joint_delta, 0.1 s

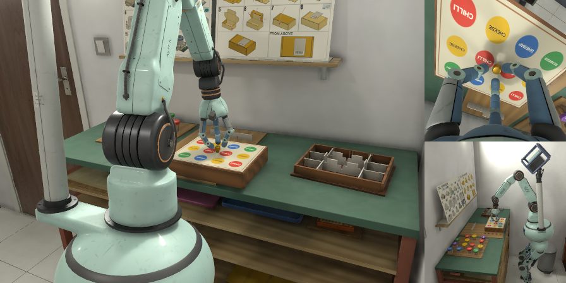R joints -8 15 120 -10 39 -69, 392 36 94, 0 -9 -100, 8 99 -9, 27, tips 0 -22 147, 19 11 146, -19 11 146. Torso joints 280. Base. Camera -569 -458 535, 82 44 -37, 45 -89 -5

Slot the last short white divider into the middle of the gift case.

R499492464512538531490t500505499i496498499m505498499 B500500500
